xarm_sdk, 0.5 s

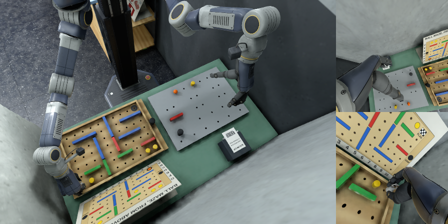R 625 -524 72, 0 -1 -100, 100 -2 0, 10, tips 15 31 124, 24 55 125, 6 57 125, -10 43 56, -22 42 51. L 648 96 464, -30 -29 -91, -93 -13 34, 96, tips 15 12 123, 21 -106 124, 4 -106 125, -13 -107 122, -28 -104 102. Base. Camera 808 -269 1035, -29 26 -92, 50 86 8
right.set_servo_cartesian([625.2, -524.2, 71.6, -179.9, 0.4, 88.8])
right.set_gripper_position(85)
right.move_thumb(14.5, 31.3, 123.8)
right.move_index(24.1, 54.5, 125.2)
right.move_middle(5.8, 57.3, 125.4)
right.move_ring(-9.8, 43.0, 56.1)
right.move_little(-21.7, 42.0, 50.9)
left.set_servo_cartesian([648.3, 95.8, 464.3, 159.2, -13.6, -77.2])
left.set_gripper_position(850)
left.move_thumb(15.1, 12.0, 123.1)
left.move_index(21.1, -105.7, 124.2)
left.move_middle(4.0, -106.2, 125.3)
left.move_ring(-12.5, -106.9, 121.5)
left.move_little(-28.1, -104.4, 102.2)
base.move(0.0, 0.0, 0.0)

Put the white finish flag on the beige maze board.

right.set_servo_cartesian([629.4, -522.6, 58.7, -176.6, 0.8, 88.9])
right.set_gripper_position(0)
right.move_thumb(15.5, 45.3, 119.8)
right.move_index(22.5, 48.5, 123.2)
right.move_middle(5.7, 48.8, 121.5)
right.move_ring(-10.0, 42.5, 55.8)
right.move_little(-21.0, 41.2, 51.5)
left.set_servo_cartesian([648.2, 95.8, 464.2, 159.2, -13.6, -77.2])
